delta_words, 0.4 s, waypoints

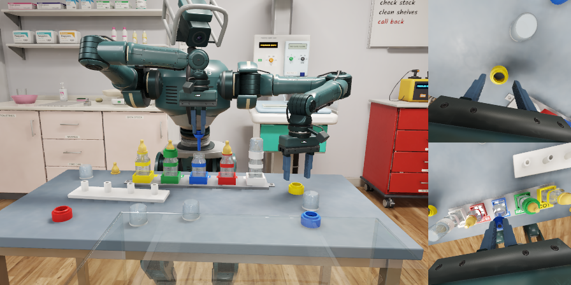R -46 175 948, 0 100 0, -100 0 6, 15. L 249 299 884, 0 100 1, -96 1 -28, 58. Base. Camera 354, 0 22 98, 100 -1 0

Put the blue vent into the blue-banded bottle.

R left 1 down 24 close 4 L right 1 down 26 B500500500
